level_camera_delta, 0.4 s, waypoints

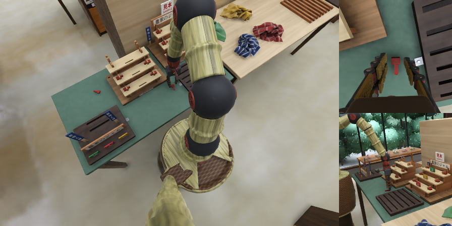R 25 893 584, 0 100 0, 94 0 35, 40. Base. Camera 911, 0 93 36, 100 0 0

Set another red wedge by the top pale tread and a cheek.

R500517500500501500500 B500500500
